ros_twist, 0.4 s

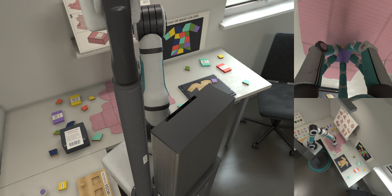R 359 -227 848, 0 1 -100, 51 -86 -1, 34, tips 0 -23 147, 25 -7 147, 14 20 147, -16 23 147, -23 -7 146. Base. Camera -299 351 1688, 55 -48 -68, -69 -72 -6

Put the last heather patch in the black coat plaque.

twist: {linear: {x: -0.139, y: -0.261, z: -0.001}, angular: {x: -0.01, y: 0.00, z: 0.06}}
gripper: {position: 0.019}
thumb: {thumb_x: 0.000, thumb_y: 0.000, thumb_z: 0.000}
index: {index_x: 0.000, index_y: 0.000, index_z: 0.000}
middle: {middle_x: 0.000, middle_y: 0.000, middle_z: 0.000}
ring: {ring_x: 0.000, ring_y: 0.000, ring_z: 0.000}
little: {little_x: 0.000, little_y: 0.000, little_z: 0.000}
cmd_vel: {linear: {x: 0.000, y: 0.000}, angular: {z: 0.000}}
